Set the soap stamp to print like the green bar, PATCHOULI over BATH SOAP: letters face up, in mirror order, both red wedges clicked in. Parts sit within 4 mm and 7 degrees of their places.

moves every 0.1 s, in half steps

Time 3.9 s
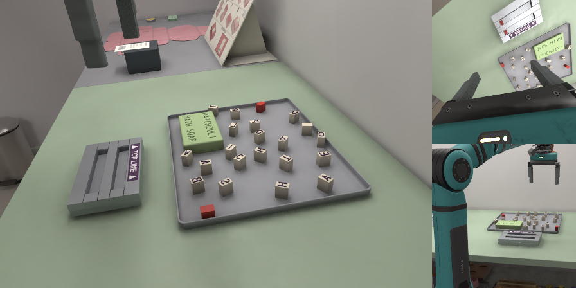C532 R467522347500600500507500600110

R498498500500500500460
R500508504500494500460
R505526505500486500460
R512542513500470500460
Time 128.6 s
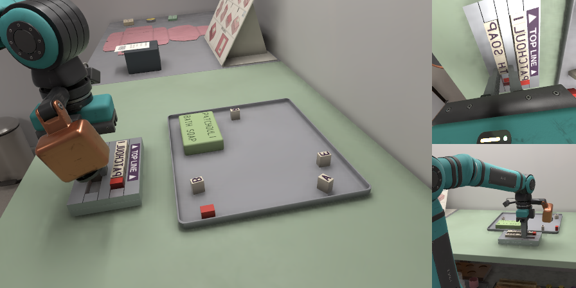C532 R441577361500600500599500517019

R498500500500500500507
hold
hold
R498494500
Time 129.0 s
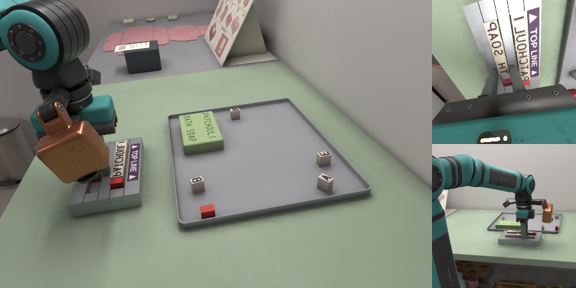C532 R441578361500600500599500517026

R498480500
R500466500
R512458499500492500500
R528462497500482500500
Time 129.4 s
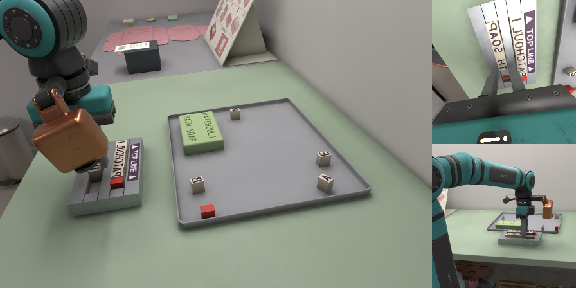C532 R442573361500600500598500519026

R560470493500462500500
R588478491500444500500
R619486487500424500500
R641494484500412500500
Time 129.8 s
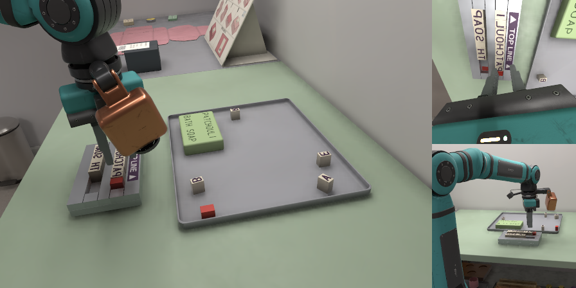C532 R457569359499600500586500551026

R653498483500404500500
R657498482500400498500
R657498482500398498500
R657498482502398498500
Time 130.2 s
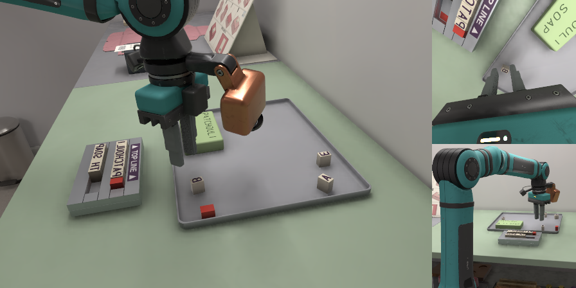C532 R484569357499600500544501590026

R659500482502398498500
R659500482502400498500
R659500482500400498500
R657500482500400498500
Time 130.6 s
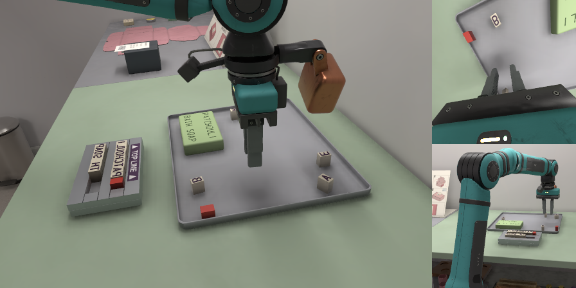C532 R511569354500600500487500599026

R645508484500406500500
R629516486500418500500
R601524489500434500500
R574528493500452498500
